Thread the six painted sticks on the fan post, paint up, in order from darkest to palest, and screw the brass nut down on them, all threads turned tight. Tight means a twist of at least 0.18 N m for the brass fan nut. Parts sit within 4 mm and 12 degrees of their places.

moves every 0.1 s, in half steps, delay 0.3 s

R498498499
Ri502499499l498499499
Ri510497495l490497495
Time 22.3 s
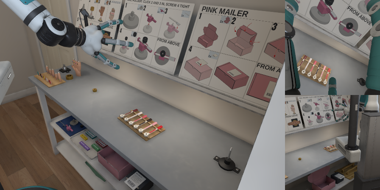C530 R473559454562536569558538428158t500410647i585472647m553573647r447573647l415472647e361466408

Ri519494490l481494490
Ri518494489l482494489
Ri517495487l483495487
Ri509497492l491497492
Ri509497492l491497492
hold
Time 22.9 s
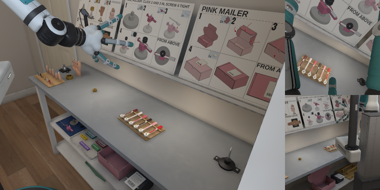C530 R473559454562536569558538428158t500410647i604466637m553573647r447573647l396466637e361466408

Ri504499497l496499497
R488504508497494500500t500504500m498497500r502497500
R472512526490486502500t500507500m496494500r504494500
R453520547483476504500t500510500m494492500r506492500
R434528562476466506500t500510500m494492500r506492500
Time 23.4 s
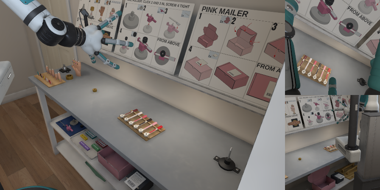C530 R473559455562536570559538428158t500410647i612464629m553573647r447573647l388464630e361466408

R423534566472460505500t500508500m494492500r506492500
R420536561471458504500t500506500m494492500r506492500
R422534552469458503500t500505500m494491500r506491500
R424532543469460500500t500506500m494491500r506491500
R426532535469460497500t500507500m494491500r506491500
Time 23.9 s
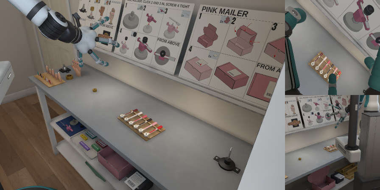C530 R456567470540553575576527441133t500425647i613464629m544560647r456560647l387464629e358466409

R430530527467460496500t500508500m493491500r507491500
R437526522467460490500t500508500m493491500r507491500
R445522516468462486500t500508500m493491500r507491500
R448520512469464484500t500508500m493491500r507491500
R455516510470464483500t500508500m493491500r507491500
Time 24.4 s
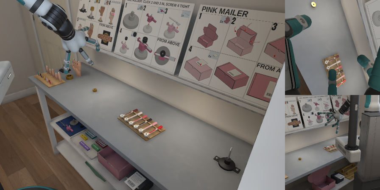C530 R437576479517572567593511465107t500434647i613464629m535548647r465548647l387464629e354465409

R461510509471462481500t500508500m493491500r507491500
R468504510474464478500t500509500m493490500r507490500
R474500512475464474500t500510500m493490500r507490500
R477496515476464472500t500511499m493490499r507490499
R480492517480464470500t500511499
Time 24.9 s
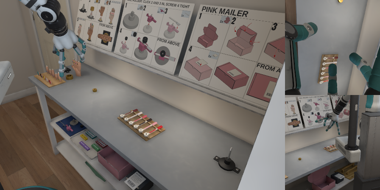C530 R424581483510587548599489499076t500447647i613464629m525534647r475534647l387464629e350465408

R483488520485464469500t500511500m497495500r503495500
R484482526486464470500t500511500m497496500r503496500
R486478530489464470500t500511500
R488480527492470475500t500502499m498497499r502497499
R492486519496480483500t500508496i496501503m494492496r506492496l504501503
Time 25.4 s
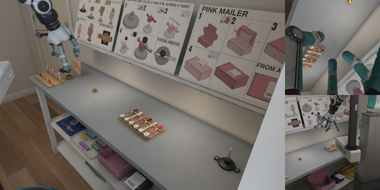C530 R418580488522591535585464539042t500466647i613464629m516522647r484522647l387464629e347465405

R495490512498488490500t500502500i500499500m500499500r500499500l500499500
Ri501499499m501502501r499502501l499499499
Rt500500502
Rt500503499i499501501m498498499r502498499l501501501
Rt500510495i495502505m494492496r506492496l505502505
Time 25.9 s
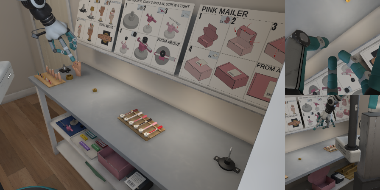C530 R416576494531589535568454557026t500476644i611464631m511515645r489515645l389464631e346466402

Rt500501500i501500500m500499500r500499500l499500500
Rt500497502m503504502r497504502
R500498494
hold
hold
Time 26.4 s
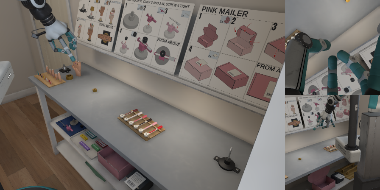C530 R416576494531588535567454558022t500480644i611464631m511515645r489515645l389464631e346466402

hold
B501499500
B506496500
B514490500
B524483500
B534476500
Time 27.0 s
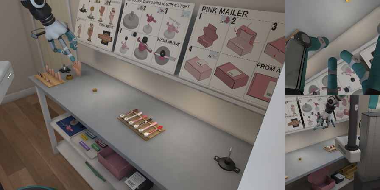C530 R416576494531588535567454558031t500476646i611464631m514519647r486519647l389464631e346466402

B541471500
B547467500
R501500498 B551464500
B553463500
B552463500
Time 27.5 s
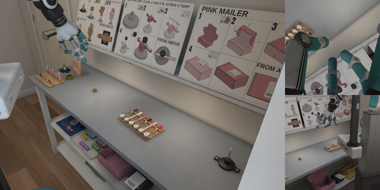C530 R432576488531588535568454557031t500476646i611464631m514519647r486519647l389464631e363466397

B551464500
B547467500
B542471500
B535475500
B526481500
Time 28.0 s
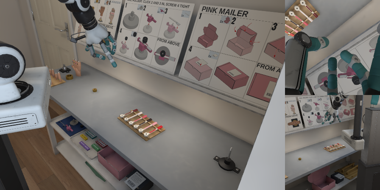C530 R463576479531588535568454558031t500476646i611464631m514519647r486519647l389464631e396466387

B517488500
hold
hold
hold
hold
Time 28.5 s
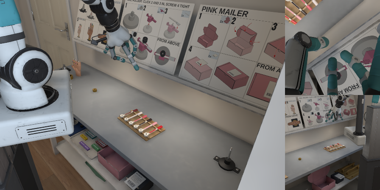C530 R486576471530588535568454557031t500476646i611464631m514519647r486519647l389464631e416466380

hold
hold
hold
hold
hold
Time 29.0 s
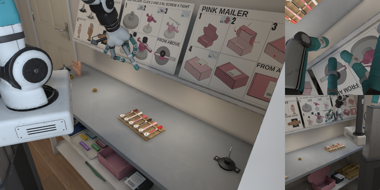C530 R486576472531588535567454558031t500476646i611464631m514519647r486519647l389464631e416466381

R500504497e500506500
R500516497e500518500
R500530497e500532500
R501542498e502540501
R501550498e505542507
R500550497e503540505
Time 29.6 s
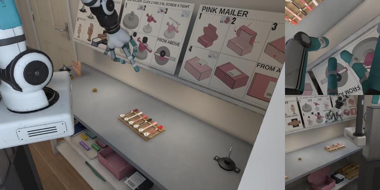C530 R486578472531588535567454558031t500476646i611464631m514519647r486519647l389464631e416467380

R500542497e502540501
R500538497e500540500
R500538497e500540500
R500538497e500540500
R501538498e500540500
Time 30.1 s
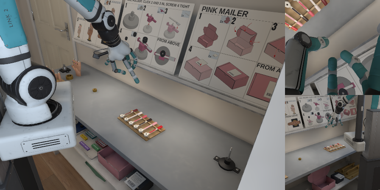C530 R486592472531588535567454558031t500476646i611464631m514519647r486519647l389464631e417478381

R501536498e498542499
R500538497e500542500
R500540497e500540500
R500540497e500540500
R500532497e498542496
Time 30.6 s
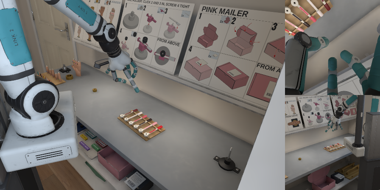C530 R486602472531588535567454558031t500476646i611464631m514519647r486519647l389464631e417489381

R500520497e495536493
Re497518495
hold
hold
hold
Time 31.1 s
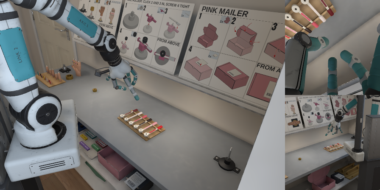C530 R486611472531588535567454558031t500476646i611464631m514519647r486519647l389464631e416500381

R500500500
R503504497499500502500
R513518490493500505500
R524536484488500511500
R538558477481500516500
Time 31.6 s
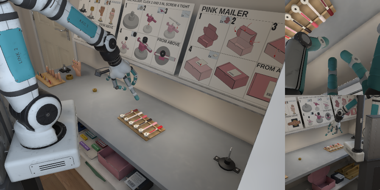C530 R486611472531589535567454558031t500476646i611464631m514519647r486519647l389464631e416501380

R549572470476500519500
R551578467475500521500
R550578469476500522500
R540572474480500517500
R528562482485502511500
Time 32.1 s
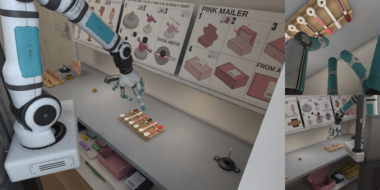C530 R495625466518596520572473564031t500476646i611464631m514519647r486519647l389464631e427501393

R515548489490500505500
R507534495
R503516497
R500504497
hold
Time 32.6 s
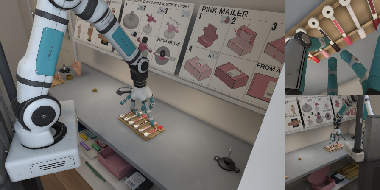C530 R503642461506600506575491566031t500476646i611464631m514519647r486519647l389464631e446507409

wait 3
R498496499
hold
hold
R495500496
R488508487500502500500
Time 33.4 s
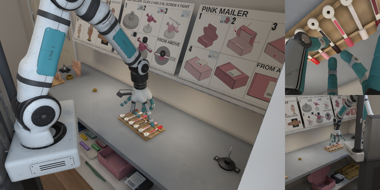C530 R503644461507600506574491566031t500476646i611464631m514519647r486519647l389464631e447508410

R478514474500504500500
R473520464
R470522461500504500500
R473520467
R479514475500502500500
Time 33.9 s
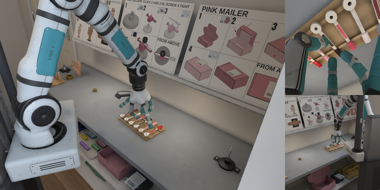C530 R501646459507600505575491565031t500476646i611464631m514519647r486519647l389464631e446507410

R489506485
hold
hold
hold
R500514497
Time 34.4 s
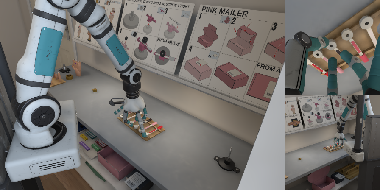C530 R495651451507600505577491563031t500476646i611464631m514519647r486519647l389464631e445506408

R501526496
R503526497
R501518498t500501500m499498500r501498500
R498510499t500504500m497496500r503496500
R498504499t500504500m497496500r503496500
Rt500504500m497496500r503496500
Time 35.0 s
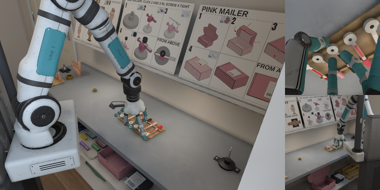C530 R495655451507600505577492564031t500476646i611464631m514519647r486519647l389464631e448508410

Rt500504501m497495500r503495500
Rt500504500m499499499r501499499
Rt500502498m498498498r502498498
Rt500505496i499500500m495496496r505495496l501500500
Rt500509495i496501503m493492495r507492495l504501503
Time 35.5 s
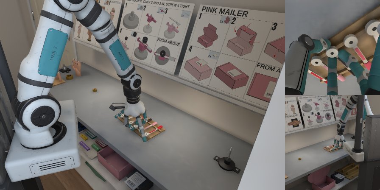C530 R495657451507600505577492563022t500481646i611464631m511515647r489515647l389464631e449509411

R500496497t500509495i494502505l506502505
R502478494501500498500i495502504l505502504
R510458488503500497500i497501503l503501503
R537452471503500490500i498501501l502501501
R566454456504500483500
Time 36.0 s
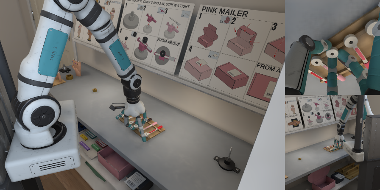C530 R496657451507600505577491564017t500483646i605466636m510513646r490513646l395466636e449509411

R579456449504500480500i498501501m493494496l502501501
R585458449504500477500i495502503l505502503
R586460447504502477500i494502504r507493495l506502504
R588460446504502480500
R588464446503500481500
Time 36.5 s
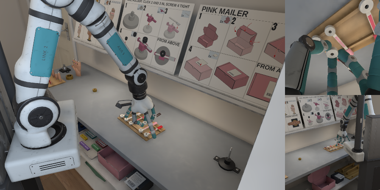C530 R508645443517598509575481563017t500483645i599468640m510513646r490513646l401468640e444505402

R588468446502500486500
R590474445502500491500
R592478444
R592484444499502502500
R592490444496502507500
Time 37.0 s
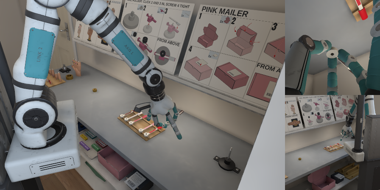C530 R533635430534593512571466562017t500483645i594470644m510513646r490513646l406470644e445504396

R593496445495500512500
R595500444496500515500
R595502444495500519500
R592504444495500522500
R590506445495500522500
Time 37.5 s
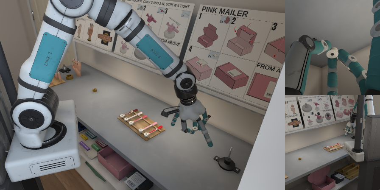C530 R556632417531594511572469562017t500483645i594470644m510513646r490513646l406470644e461510394

R582506452496500520500t500507496m492494495
R558510465497500513500
R531512479498500506500
R512506492
hold
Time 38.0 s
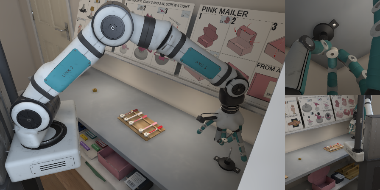C530 R583634401509599507576488563017t500483645i594470644m510513646r490513646l406470644e485528391

hold
hold
hold
Rm492495495r508493494
hold
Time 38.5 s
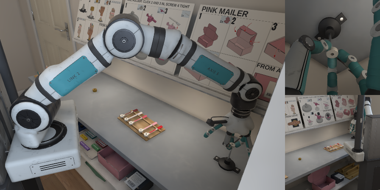C530 R588636399507600506577491564017t500483645i594470644m510513646r490513646l406470644e490534390

R497498500
hold
hold
hold
R500502497
R500506494
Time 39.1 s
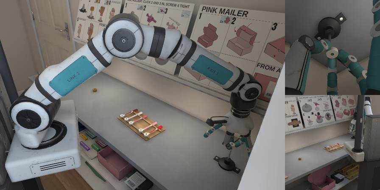C530 R588636399507600506577491564017t500483645i594470644m510513646r490513646l406470644e490533390

R498510496
R497512497
R498524499
R498538499
R498550499
R498550499
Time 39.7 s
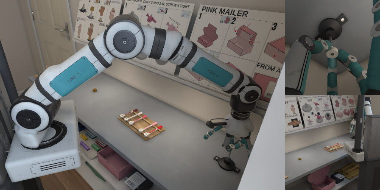C530 R588638398507600506577491564017t500483645i594470644m510513646r490513646l406470644e490534390

R497540500
R497526500t500506498m494496497r507495497
R498516499t500502499m498499499r502498499
R498508499t500500499m500501500r500500499
Rt500499500r500500499
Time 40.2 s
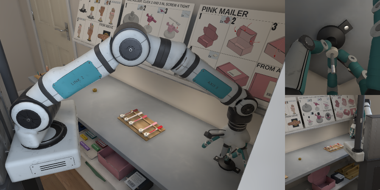C530 R588650398507600506577491564017t500483645i594470644m509513646r490513646l406470644e494539390

Rt500499500m500501500r500501500
Rt500499500m500501500r500501500
Rt500497500m502503500r499503500
Rt500496500
Rt500497500
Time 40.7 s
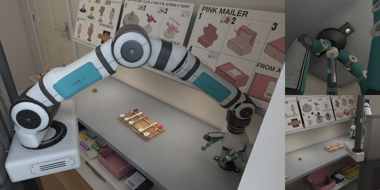C530 R588653398507600506577491564021t500482646i594470644m511514646r488514646l406470644e495540390

R498494499i509497494m502502500r499502500l491497494
R498474499t500499501i511496493m501502500l489496493
R498448499i511496492m501502500l489496492
R497422500i509497493l491497493
R492410504i507498494r500501500l493498494
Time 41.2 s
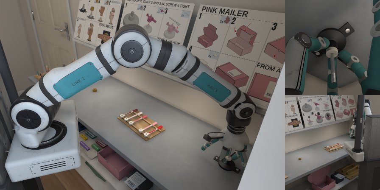C530 R588652398507600506577491564028t500478645i595469643m513517646r487517646l405469643e494540390

R466430521502500494500i507498494l493498494
R437462541505500488500
R417482555504500485500
R411490559506500484500
R410494560507500482500
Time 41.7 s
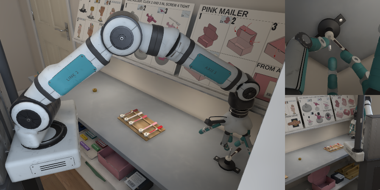C530 R587636399508600506577490564030t500477646i609465633m514519646r487518646l391465633e487530390

R409494559507500482500
R409494559506500484500
R411496559506500487500
R411498559505500488500
R411500559505500491500
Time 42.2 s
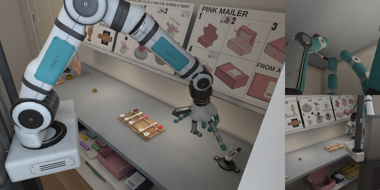C530 R562632416525596512574473562030t500477646i613464629m514519646r487519646l387464629e464512394

R411502559504500493500
R413504557
R413508557502500501500
R413512557500500506500
R413514557498500509500
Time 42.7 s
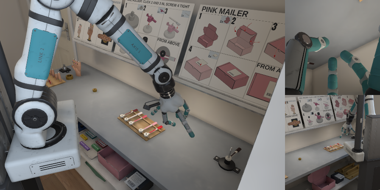C530 R540632431535593515571464561031t500477646i613464629m514519646r487519646l387464629e446505396

R414516558497500510500
R415518557497498513500
R415520557496498517500
R414522556496500520500
R414524558495500519500
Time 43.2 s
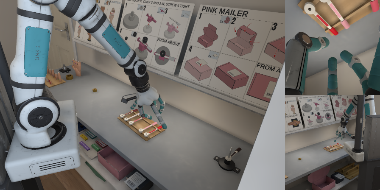C530 R514635448532594513572467561031t500477646i613464629m514519646r487519646l387464629e437503399

R414524558495500519500
R418522557496500517500
R428524549496500517500
R440528541497500516500
R464532527
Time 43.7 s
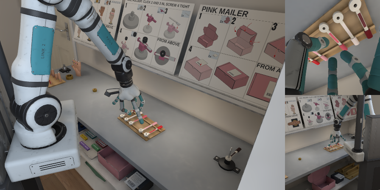C530 R490642464517598508576482563031t500477646i613464629m514519646r487519646l387464629e437504406

R487530512
R497518503
hold
R500498497502500501500
hold
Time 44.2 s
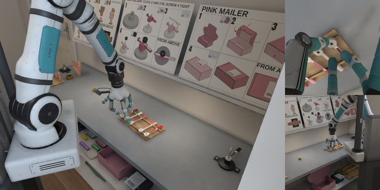C530 R477650473508600505577491563031t500477646i613464629m514519646r487519646l387464629e439507416

hold
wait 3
R500500497
hold
R500498497
hold
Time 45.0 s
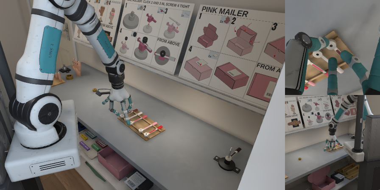C530 R477651473507600506577491563031t500477646i613464629m514519646r487519646l387464629e439508416

hold
R500512497
R501524496500498500500
R501524496
R500518497t500501500m499499500r500499500
R498510499t500505500m498496500r502497500
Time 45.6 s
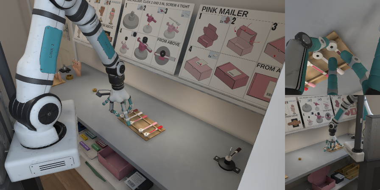C530 R477653473507600506577491563031t500477646i613464629m514519646r487519646l387464629e440508417

R498506499
Rt500505500m497496500r502497500
Rt500505500m497496500r502497500
Rt500505500m497496500r502497500
Rt500501500m499499500r501500500
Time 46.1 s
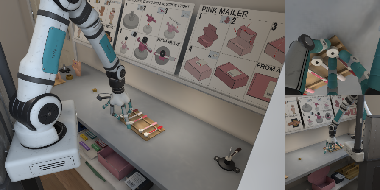C530 R477657473507600506577491564023t500481646i613464629m512516646r488516646l387464629e442510421

Rt500504497i499500501m497497497r503497498l501500501
Rt500508495i496501503m495494495r505494496l504501503
R500494497t500511494i493502506m494492495r506492495l507502506
R502476494l506502505
R512458486501500498500i494502505l506502505
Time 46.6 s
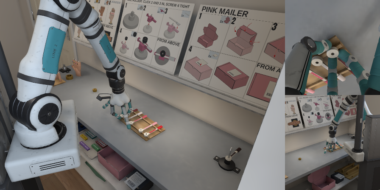C530 R477657473507600506576491564020t500484647i613464630m511514647r489515647l387464630e442510421

R538454467502500491500i494502505m494493495l506502505
R567460449504500485500i494502505r506492495l506502504
R581464440507500482500i494502504l506502504
R586466439505502481500i498501502
R587466437505502481500i499500501l505502503
